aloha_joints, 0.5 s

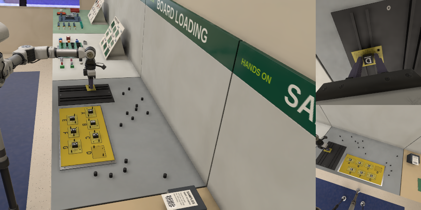R joints -30 88 89 82 92 92 -12, 816 -111 879, -1 1 -100, -65 -76 0, 35. Torso joints 625. Base. Camera -517 -1285 1729, 78 39 -48, 49 -87 9
[-0.526, 1.542, 1.545, 1.437, 1.602, 1.601, -0.206, 0.32, 0.625, 0.000, 0.000, 0.000]

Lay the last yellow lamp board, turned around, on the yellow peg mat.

[-0.527, 1.542, 1.545, 1.437, 1.602, 1.601, -0.206, 0.00, 0.625, 0.000, 0.000, 0.000]
